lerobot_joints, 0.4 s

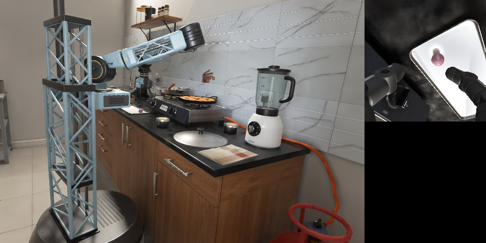R joints 48 67 91 143 -85 65 -39, 460 170 914, 14 14 -98, -71 71 0, 61, tips 0 -43 176, 30 125 157, 0 41 178, -30 122 160. Torso joints 481. Base. Camera -464 -1168 1157, 68 69 -23, 72 -69 7
{"j1.pos": 48.2, "j2.pos": 67.3, "j3.pos": 90.5, "j4.pos": 143.0, "j5.pos": -85.0, "j6.pos": 64.6, "j7.pos": -38.9, "grip.pos": 40, "thumb_x.pos": 0.0, "thumb_y.pos": -43.5, "thumb_z.pos": 175.6, "index_x.pos": 30.3, "index_y.pos": 124.8, "index_z.pos": 156.7, "middle_x.pos": 0.0, "middle_y.pos": 41.2, "middle_z.pos": 177.8, "ring_x.pos": -30.3, "ring_y.pos": 121.8, "ring_z.pos": 159.6, "t1.pos": 481.4, "forward.pos": 0.0, "left.pos": 0.0, "turn_left.pos": 0.0}

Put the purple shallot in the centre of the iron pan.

{"j1.pos": 42.7, "j2.pos": 68.8, "j3.pos": 87.3, "j4.pos": 142.9, "j5.pos": -88.9, "j6.pos": 63.9, "j7.pos": -38.0, "grip.pos": 40, "thumb_x.pos": 0.0, "thumb_y.pos": -43.2, "thumb_z.pos": 175.7, "index_x.pos": 30.3, "index_y.pos": 124.8, "index_z.pos": 156.7, "middle_x.pos": 0.0, "middle_y.pos": 40.9, "middle_z.pos": 177.8, "ring_x.pos": -30.3, "ring_y.pos": 126.0, "ring_z.pos": 155.4, "t1.pos": 480.7, "forward.pos": 0.0, "left.pos": 0.0, "turn_left.pos": 0.0}
